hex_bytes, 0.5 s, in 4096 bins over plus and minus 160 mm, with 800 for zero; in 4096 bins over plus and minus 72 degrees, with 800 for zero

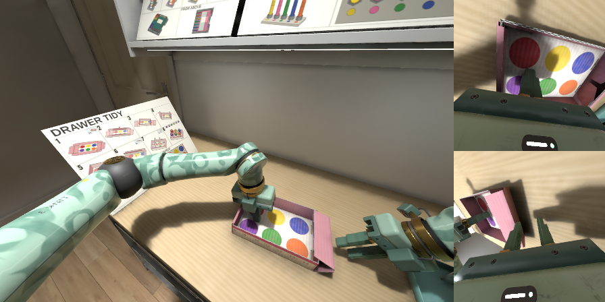R 295 401 177, -52 82 25, 74 57 -35, 31. L 92 425 275, 20 98 -8, 88 -21 -43, 0. Base. Camera 1240, 0 55 83, 100 0 0

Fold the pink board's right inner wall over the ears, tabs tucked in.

7FB68189B800800800B72800800800800800800FEA800800800
